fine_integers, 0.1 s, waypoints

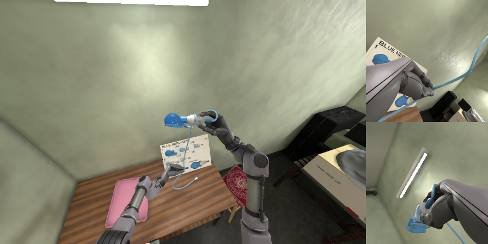R 614 -27 726, -14 96 25, 89 0 46, 27, tips 13 29 124, 23 71 125, 5 72 126, -12 43 56, -28 40 51. L 654 58 286, 22 -97 -6, -96 -20 -18, 0, tips 15 -36 126, 21 -51 126, 5 -51 127, -11 -49 122, -29 -50 110. Base. Head 6 40. Camera 245 9 1028, 76 8 -64, 10 -99 0
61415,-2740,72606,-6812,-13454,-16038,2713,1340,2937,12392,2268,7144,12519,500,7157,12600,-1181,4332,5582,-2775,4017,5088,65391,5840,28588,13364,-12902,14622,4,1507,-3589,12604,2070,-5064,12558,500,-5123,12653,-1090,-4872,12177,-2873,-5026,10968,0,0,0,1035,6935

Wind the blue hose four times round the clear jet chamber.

61368,-2719,72568,-6804,-13449,-16046,1266,2109,7299,10111,2071,4786,11735,500,4611,11533,-1173,4339,5584,-2733,3935,5082,65395,5842,28590,13414,-12861,14538,1027,1507,-3189,12404,2167,-5829,12547,500,-6222,12553,-1190,-6172,12177,-3043,-6077,10915,9,9,3,1014,6940
